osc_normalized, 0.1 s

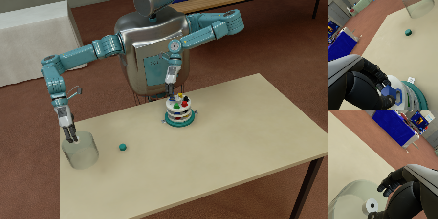R 457 -538 156, 0 0 -100, 99 -17 0, 42, tips 15 18 124, 24 76 126, 6 75 126. L 374 -41 141, 0 0 -100, -81 59 0, 16, tips 15 -32 124, 24 -62 125, 6 -63 124. Base. Camera 1399 -414 941, -74 23 -64, 38 92 -10

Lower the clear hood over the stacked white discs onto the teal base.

[0.000, 0.000, 0.000, 0.000, 0.000, 0.000, 0.11, 0.000, 0.000, 0.000, 0.000, 0.000, 0.000, 0.000, 0.000, 0.000, 0.000, 0.000, 0.000, 0.000, 0.000, 0.000, 0.98, 0.000, 0.000, 0.000, 0.000, 0.000, 0.000, 0.000, 0.000, 0.000, 0.000, 0.000, 0.000]
